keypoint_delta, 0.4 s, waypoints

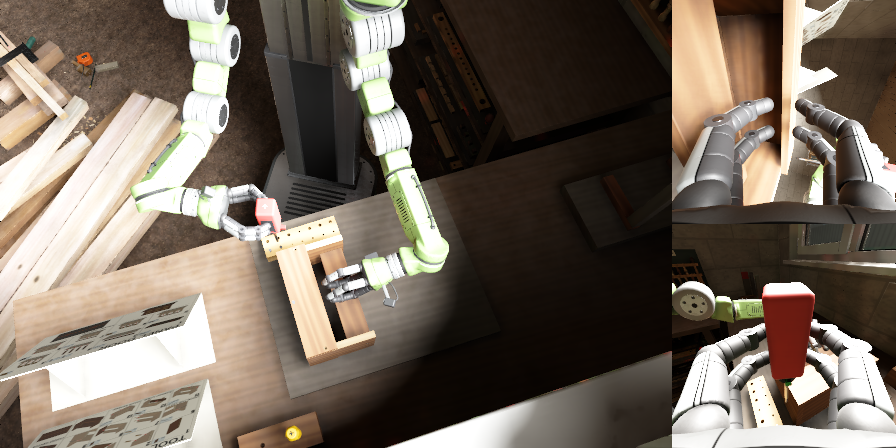R -176 1066 461, 98 16 -14, -14 0 -99, 35, tips 18 -22 145, 18 28 147, -18 29 147, -18 -22 144. L -35 1234 336, -93 24 -29, -23 -97 -7, 23, tips 19 19 147, 18 -20 146, -18 -19 146, -18 19 147. Base. Camera 2208, -2 92 38, 100 2 0

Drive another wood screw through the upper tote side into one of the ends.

R495549516498500490504500520t500537481i500445464m500445465r500548469 L500500500501505501499496500t500500500i500500500m500500500r500500500 B500500500
